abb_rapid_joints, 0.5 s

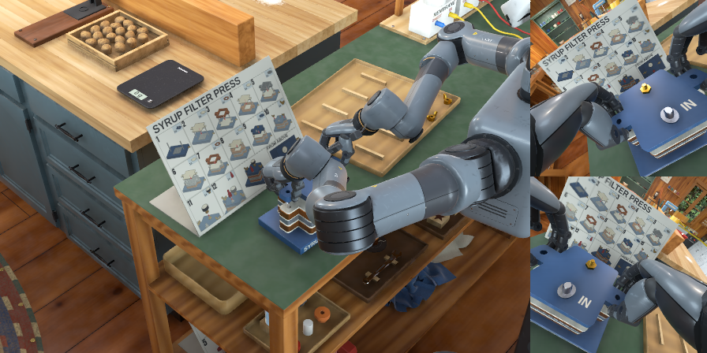R joints 67 42 -81 129 32 -93 114, 485 15 139, 3 14 -99, 98 -18 0, 27, tips 17 25 123, 25 68 124, 6 68 125, -14 42 57. L joints 67 93 -89 137 42 -38 75, 516 170 139, -3 -13 -99, -98 21 1, 27, tips 16 -25 123, 26 -69 124, 6 -69 124, -13 -42 57. Torso joints 707. Base. Camera -220 1238 1294, 46 -61 -65, -81 -58 -3
T_ROB_R: MoveAbsJ [67.2,42.3,-81.1,128.7,32.2,-92.8,113.6], vmax, fine, tool0;
T_ROB_R: g_MoveTo 27.3;
T_ROB_R: Set_thumb [17.0,24.6,123.2];
T_ROB_R: Set_index [25.5,68.5,124.4];
T_ROB_R: Set_middle [5.6,68.2,124.5];
T_ROB_R: Set_ring [-13.5,42.5,56.5];
T_ROB_L: MoveAbsJ [67.1,92.8,-89.2,136.7,41.7,-38.5,75.4], vmax, fine, tool0;
T_ROB_L: g_MoveTo 27.4;
T_ROB_L: Set_thumb [16.2,-24.8,123.1];
T_ROB_L: Set_index [25.5,-68.7,124.2];
T_ROB_L: Set_middle [5.6,-68.6,124.3];
T_ROB_L: Set_ring [-13.5,-42.0,56.8];
Set_torso [706.6];
Set_base [0.0,0.0,0.0];

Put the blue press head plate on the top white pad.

T_ROB_R: MoveAbsJ [66.3,42.6,-81.8,128.7,31.1,-92.3,113.7], vmax, fine, tool0;
T_ROB_R: g_MoveTo 12.6;
T_ROB_R: Set_thumb [21.8,64.4,105.4];
T_ROB_R: Set_index [23.5,46.4,116.5];
T_ROB_R: Set_middle [5.6,47.0,115.2];
T_ROB_R: Set_ring [-13.4,42.1,56.8];
T_ROB_L: MoveAbsJ [65.9,92.3,-89.3,136.1,39.9,-38.2,76.3], vmax, fine, tool0;
T_ROB_L: g_MoveTo 12.8;
T_ROB_L: Set_thumb [21.7,-65.1,105.3];
T_ROB_L: Set_index [23.5,-48.3,117.2];
T_ROB_L: Set_middle [5.6,-48.1,115.2];
T_ROB_L: Set_ring [-13.3,-41.7,57.0];
